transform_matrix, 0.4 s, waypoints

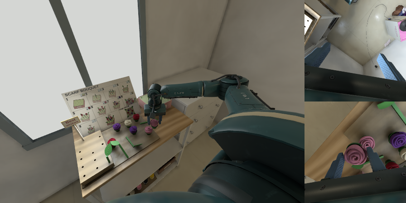R 440 -310 121, 0 0 -100, 51 86 0, 52. L 268 337 359, 0 -1 -100, -48 88 -1, 110. Base. Head -36 37. Camera 100 -51 596, 65 -46 -60, -58 -81 0
right matrix: -0.862 0.506 0.002 0.440 0.506 0.862 0.004 -0.310 0.000 0.004 -1.000 0.121; gripper: 0.052
left matrix: -0.880 -0.475 -0.003 0.268 -0.475 0.880 -0.008 0.337 0.006 -0.006 -1.000 0.359; gripper: 0.110
base: 0.000 0.000 0.000
head: -0.621 0.647

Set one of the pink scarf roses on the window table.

right matrix: -0.862 0.507 0.001 0.443 0.507 0.862 0.001 -0.421 0.000 0.001 -1.000 0.094; gripper: 0.042
left matrix: -0.880 -0.475 -0.003 0.268 -0.475 0.880 -0.008 0.337 0.006 -0.005 -1.000 0.359
